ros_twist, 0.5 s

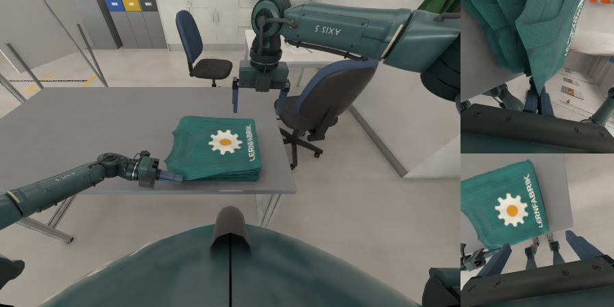R 527 -75 1079, 2 2 -100, -5 -100 -2, 110. L 431 173 866, 0 -93 -37, -1 -37 93, 4. Base. Head 0 49. Camera 107 0 1364, 66 0 -75, 0 -100 0

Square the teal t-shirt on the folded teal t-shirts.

right_twist: {linear: {x: 0.000, y: 0.000, z: 0.000}, angular: {x: 0.00, y: 0.00, z: 0.00}}
right_gripper: {position: 0.110}
left_twist: {linear: {x: 0.010, y: 0.000, z: 0.037}, angular: {x: 0.00, y: 0.00, z: 0.00}}
left_gripper: {position: 0.000}
cmd_vel: {linear: {x: 0.000, y: 0.000}, angular: {z: 0.000}}
head: {pan: 0.00, tilt: 0.00}
